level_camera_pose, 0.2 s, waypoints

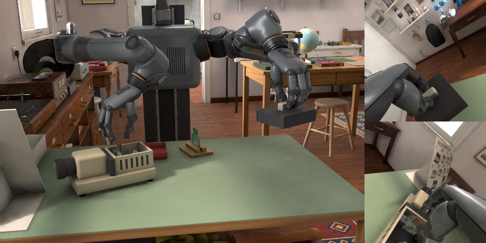R -181 315 1043, -6 100 -3, -89 -6 -45, 25, tips 17 26 124, 25 67 125, 6 67 124, -14 68 121. L 255 221 974, 3 100 -6, -45 7 89, 11, tips 19 -35 123, 25 -63 125, 6 -62 124, -13 -57 121. Base. Camera 452, -1 26 96, 100 3 0
R455579511494600497411494455025t500500500i500500500m500500500r500500500 L564555493503600494455507589011t500500500i500500500m500500500r500500500 B500500500

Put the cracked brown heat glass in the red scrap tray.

R454582511495600497411494455024t500502500i500499500m500499500r500499500 L564555493503600494454507589000t505469486i498520492m500511496
